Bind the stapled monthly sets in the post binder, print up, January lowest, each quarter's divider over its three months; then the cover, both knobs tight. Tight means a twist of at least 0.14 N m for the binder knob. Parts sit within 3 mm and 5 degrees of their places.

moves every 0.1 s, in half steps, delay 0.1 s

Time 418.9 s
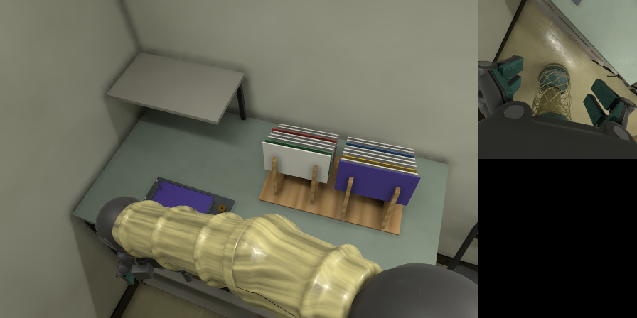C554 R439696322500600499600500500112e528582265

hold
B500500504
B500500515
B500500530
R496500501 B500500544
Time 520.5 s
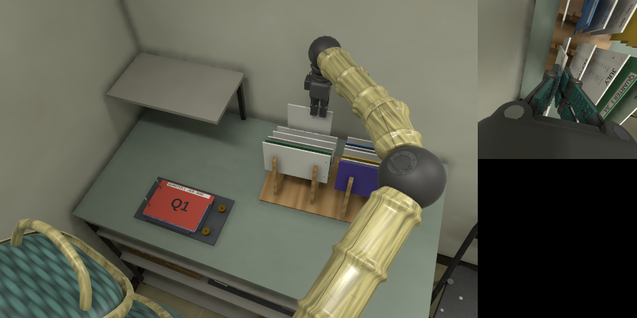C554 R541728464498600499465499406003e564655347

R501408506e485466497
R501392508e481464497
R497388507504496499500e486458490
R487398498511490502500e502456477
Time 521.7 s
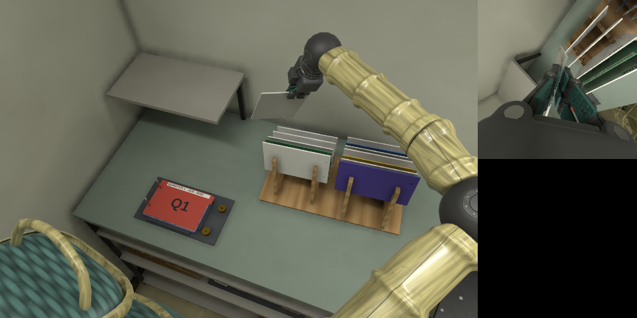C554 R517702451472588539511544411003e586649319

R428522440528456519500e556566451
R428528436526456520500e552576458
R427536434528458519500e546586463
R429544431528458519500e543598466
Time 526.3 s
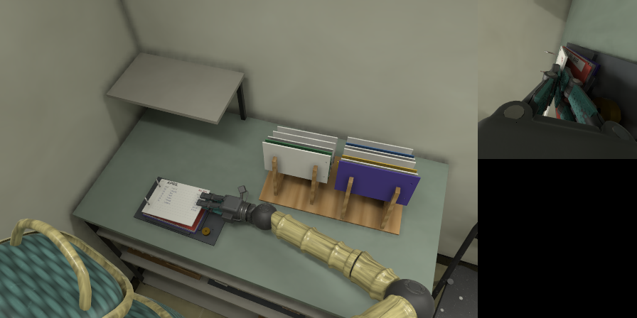C554 R440787419408510537509599495003e580754317

R500500500500500500506
hold
hold
R506500497499500494500
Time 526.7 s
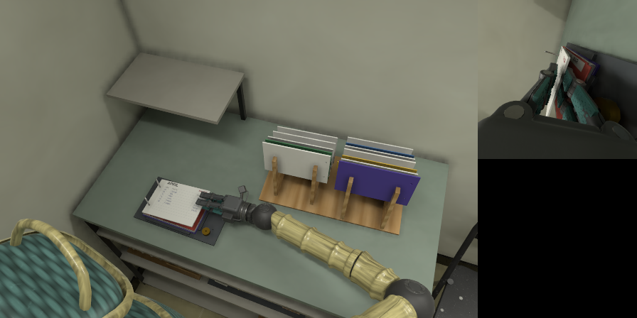C554 R440787419408510537509599495012e580754317

R519500491495500485500
R532496486490500477500
R540488485489498473500e536370532
R549470481491498481500e538384509
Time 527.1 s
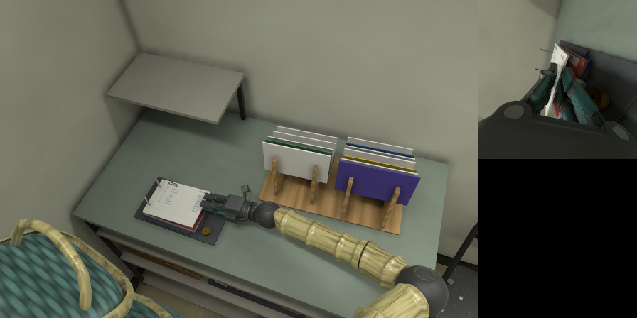C554 R446786416410526536524597489012e586734322

R564444472495500497500
R577430464497500509500
R590434458499498514500
R596440457497498519500
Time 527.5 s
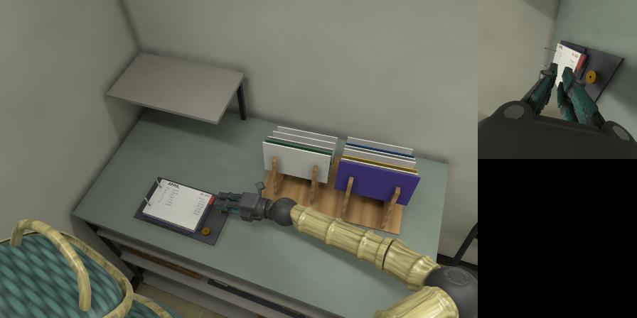C554 R462773408410524536521597487012e598724308

R600448454497500519500
R601452452497502517500
R603452453495502515500
R602450456492504512500
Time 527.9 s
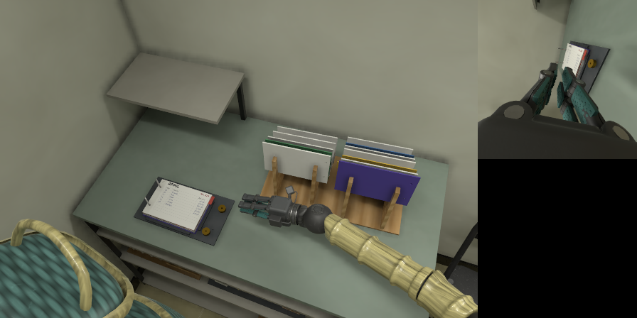C554 R488761397408514537508598483012e607722283

R600448458491508504500e530458395
R598444458487510498500e525440402
R596440459483512493500e522420405
R590438468482512489500e515426412
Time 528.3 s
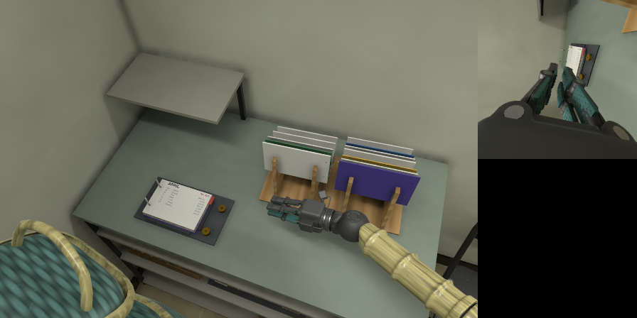C554 R507750389411519542508596473012e613709261

R575444477481514485500e507442426
R566450482481514483500
R561452487483514483500
R554454493482514481500
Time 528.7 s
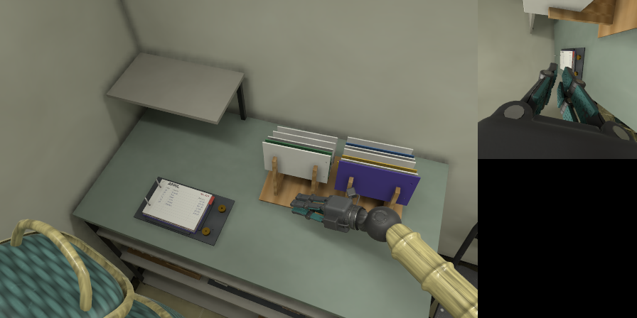C554 R524738384421538548516589457012e614696247

R548454498482516479500
R547452502482516477500
R550450507479518475500
R553448515477522474500e496454503
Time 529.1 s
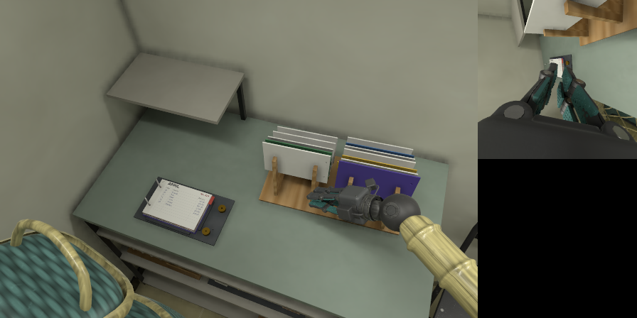C554 R535727384436558551524578442012e613685242

R553446525474526470500e496448523
R551444538474530468500
R547448549474532466500
R542456555474534466500
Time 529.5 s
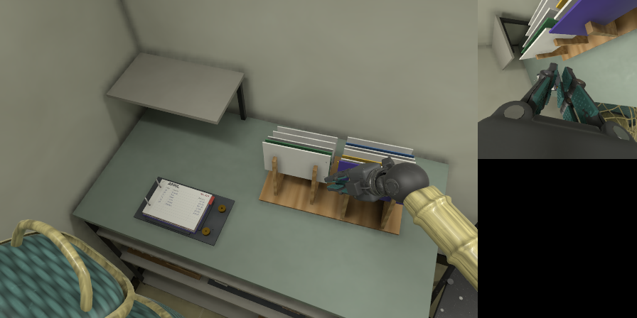C554 R546717391460577549525561425012e612671250

R537466562474534466500
R534474567476534466500e468412605
R529484570476534466500e461418613
R525494571474536466500e451418622
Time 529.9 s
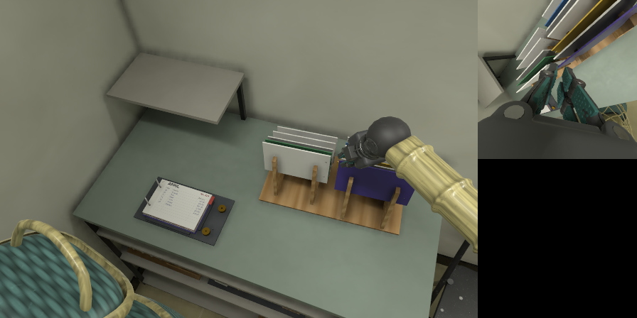C554 R554712404492592539516540410012e605653271

R521506571474536468500e439424629
R519518572474536468500e432436632
R516528570474534468500e424448635
R515536571474534468500e417464641
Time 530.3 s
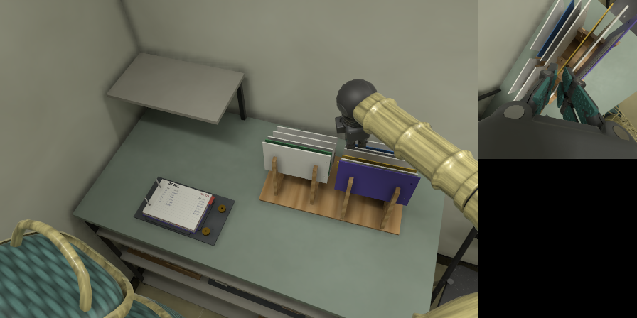C554 R560714419522596518497520402012e592639299

R512546569474534470500e412484644
R508552566475534472500e411502640
R506556558477530474500e417518626
R504560548480524477500e426530609
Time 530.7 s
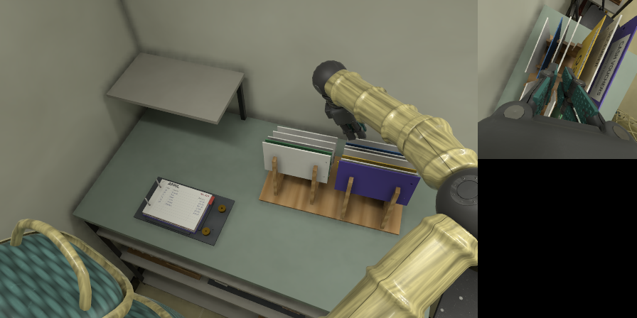C554 R563724433543590492474504403012e574638328

R500558533487516484500e449536578
R497550519492510491500
R497532507
hold
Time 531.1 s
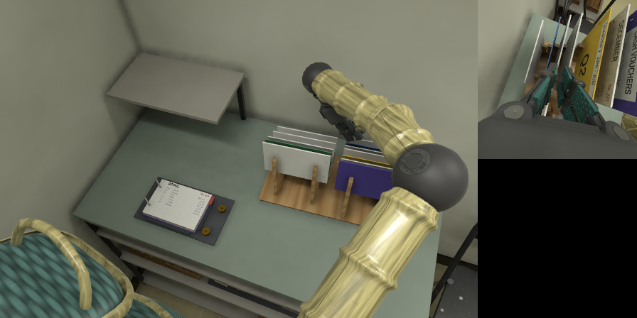C554 R564734438549585482466500406012e566644340

hold
hold
hold
hold
hold
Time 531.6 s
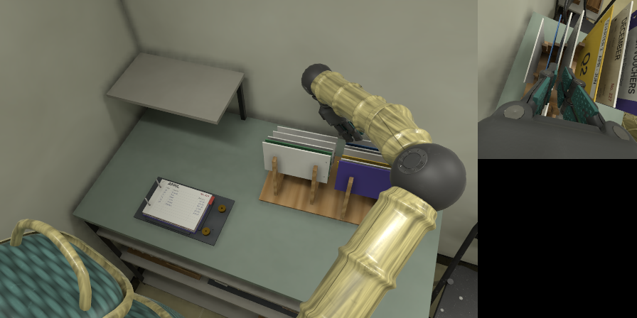C554 R563734438549585482466500406012e566644340

R500522500
R500544500498502500500
R500556500e500528514
R498554500e504530511
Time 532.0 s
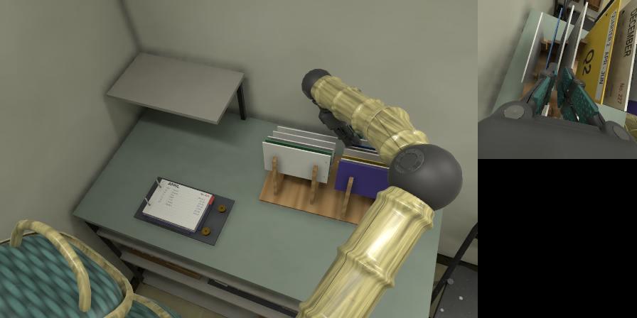C554 R564742439548585481465499406012e566648342

R498550498e502526512
R498542498e500520510
R498526500e501512504
Re502504500
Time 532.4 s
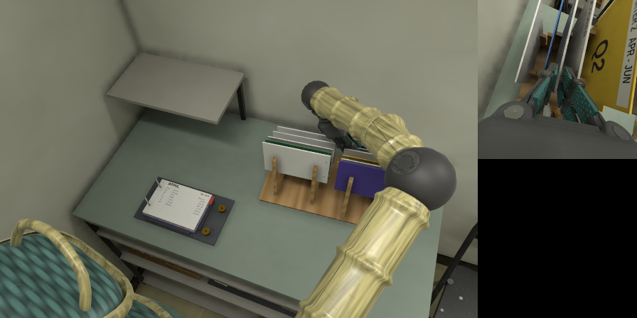C554 R563751438548585481465499406012e566653344

hold
hold
R498500500500500500488
hold
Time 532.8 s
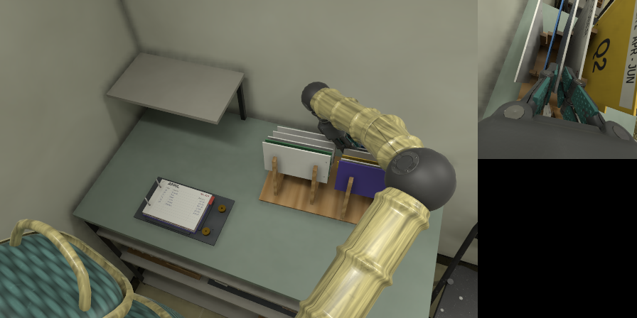C554 R563751439548585481465499406007e566653344

hold
R500498498
hold
hold
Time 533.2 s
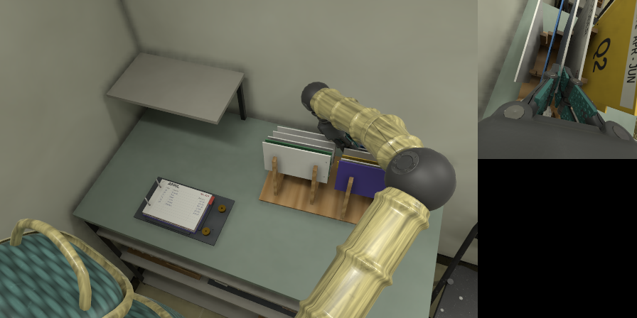C554 R563751438548585481465499406003e567653344

hold
hold
R504472499503500504500
R509442496504500509500e519476470
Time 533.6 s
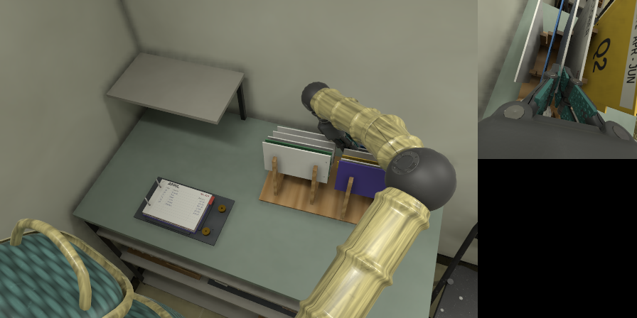C554 R564749438547586482465499406003e567652343

R515410493504500513500e528468454
R519396493507500517500e533466447
R513388496509500527500e538468440
R507396495512500534500e542478438
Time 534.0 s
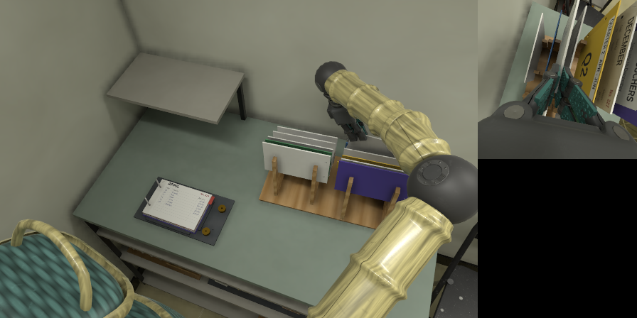C554 R567728437534593487466499406003e575644331

R505412493514502542500e548494437
R506428491517502548500e556512435
R522448488517500550500e561530432
R538464483517500550500e563546432
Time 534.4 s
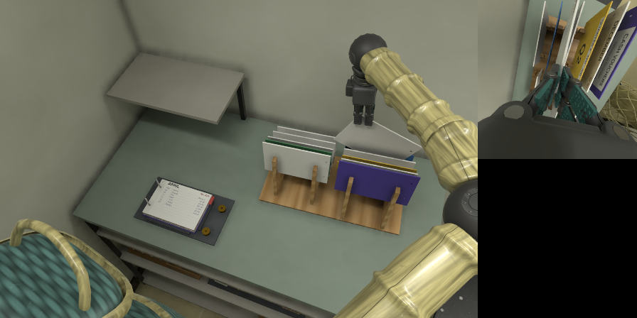C554 R569711435500600499466499406003e586646317

R545474480517502550500
R547480478517502550500
R546496476517500550500
R548510475517500548500e547574445
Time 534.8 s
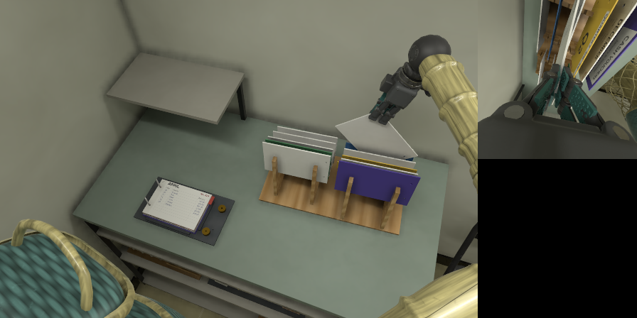C554 R579706430463592512466499406003e598658303

R550522475517502548500e542578452
R553528476517502548500e535578457
R547534479516500542500e526576465
R542540482513500536500
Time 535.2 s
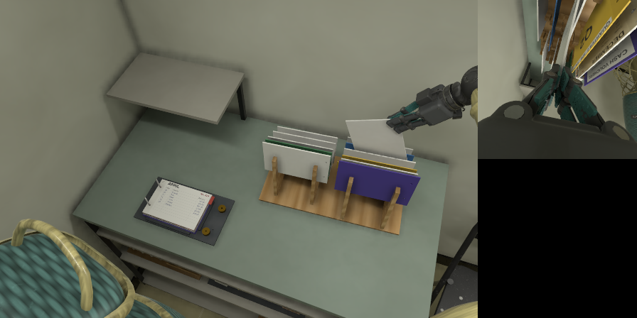C554 R591711425434572523466499406003e606674293

R536542486512502532500
R530538487511502528500
R520536488508500521500
R509530494504500511500
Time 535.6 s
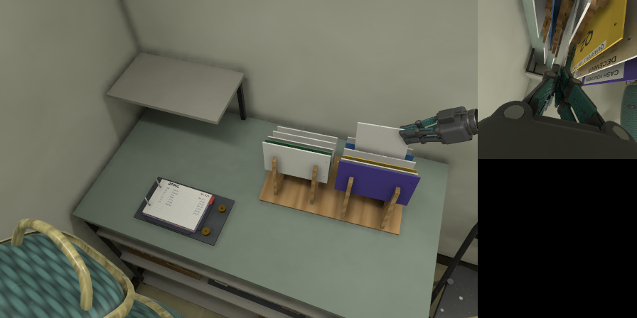C554 R598720422421554529465499406003e608686290

R500518500
hold
hold
R500498500500500500500
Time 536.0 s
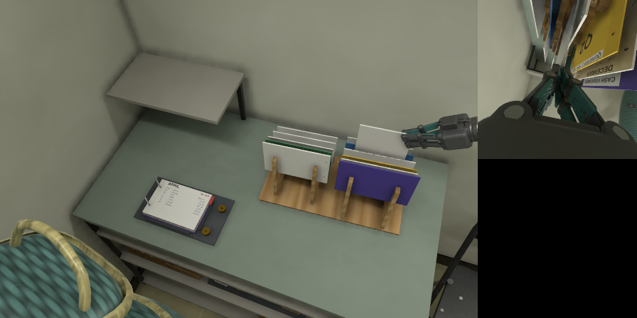C554 R599722422420551530465500406003e608687290

hold
hold
hold
R496498501
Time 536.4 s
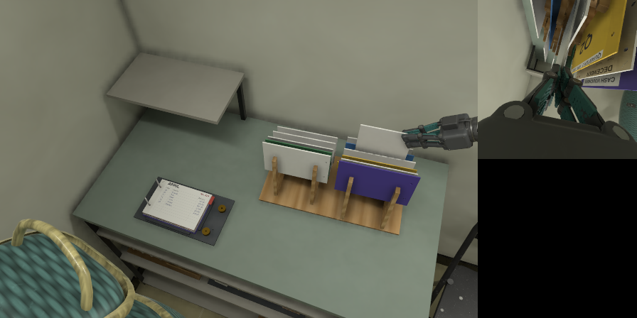C554 R599722422420552530465500406003e608687290

hold
hold
R498498500500500500510
R498498500500500500506
hold
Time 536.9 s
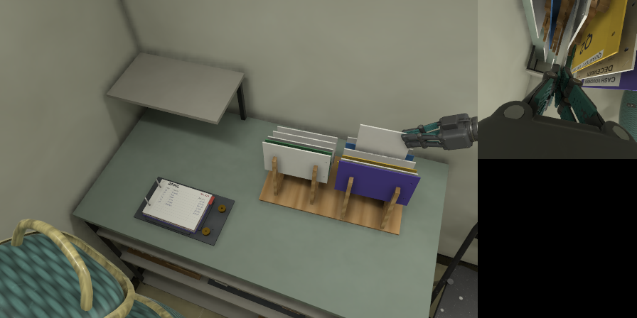C554 R599722422420551530465499406014e608687290

hold
hold
hold
hold
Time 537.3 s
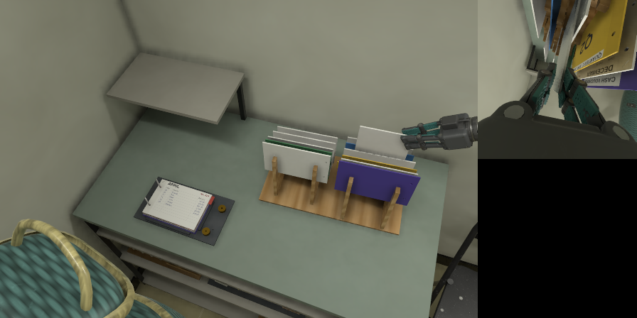C554 R599722422420551530465499406015e608687290

hold
R496500501497500494500
R492500501493500483500
R486498502489498472500
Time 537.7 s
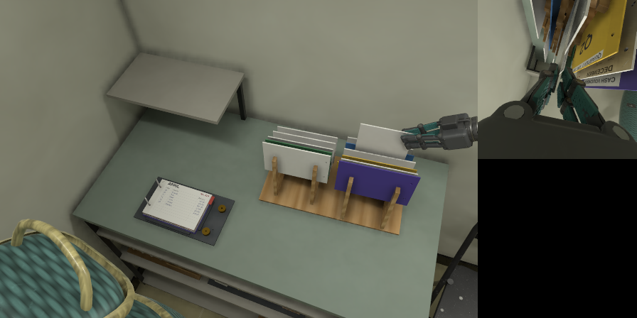C554 R598722422422556528465499406012e608685290

R483494505485498460500
R483492507483500452500e488442512
R483490505483500448500e485438517
R483490505480498447500e478434524
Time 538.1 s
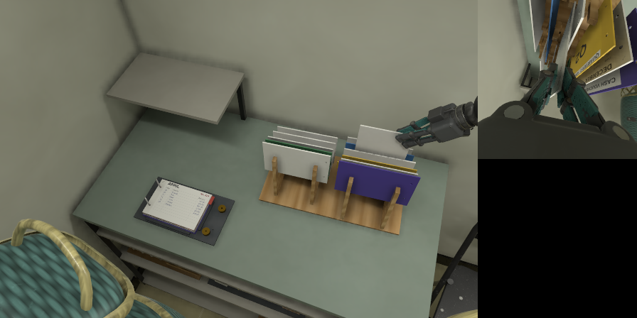C554 R595721423446582519465499406012e605673293

R485490507480498447500
R483490507481500449500
R483490505483500450500
R485490505484498456500e468448536
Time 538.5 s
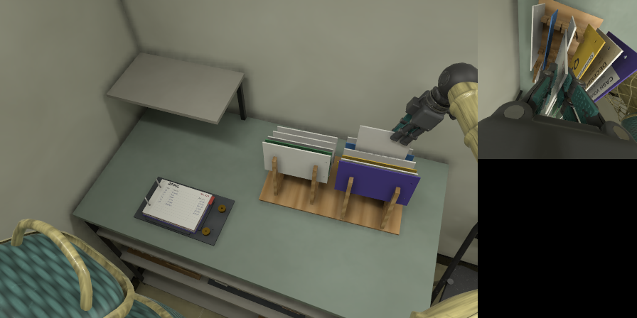C554 R592720425481598506465499406012e599658301

R489492504488500466500e475466531
R492496503492500477500e481476522
hold
hold
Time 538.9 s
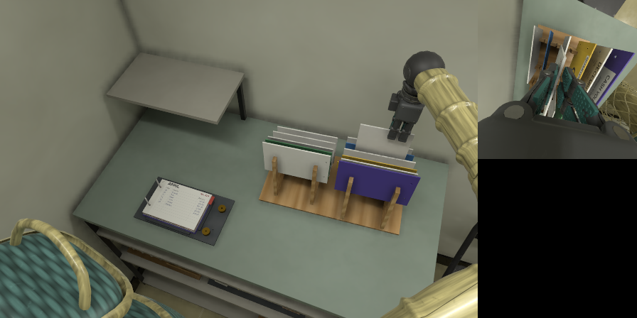C554 R590719425499600500465499406012e595652305

hold
hold
hold
hold
